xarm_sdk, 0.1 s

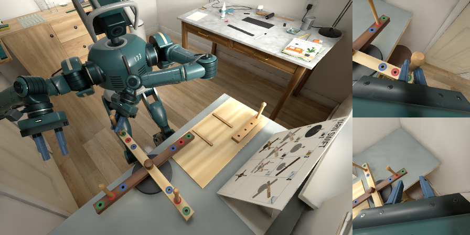R 434 -332 254, 68 -12 -72, -18 -98 -1, 43. L 332 -151 141, 31 -68 -67, -91 -41 0, 13. Base. Camera 849 -111 716, -58 27 -77, 48 88 -5
right.set_servo_cartesian([434.0, -332.5, 254.5, -179.5, -44.0, -10.9])
right.set_gripper_position(328)
left.set_servo_cartesian([332.3, -150.7, 140.9, -179.8, -48.0, -65.8])
left.set_gripper_position(101)
base.move(0.0, 0.0, 0.0)

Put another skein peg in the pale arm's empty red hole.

right.set_servo_cartesian([434.1, -332.4, 254.5, -179.5, -44.0, -10.9])
left.set_servo_cartesian([335.2, -148.8, 140.9, -179.8, -48.0, -65.8])
left.set_gripper_position(0)
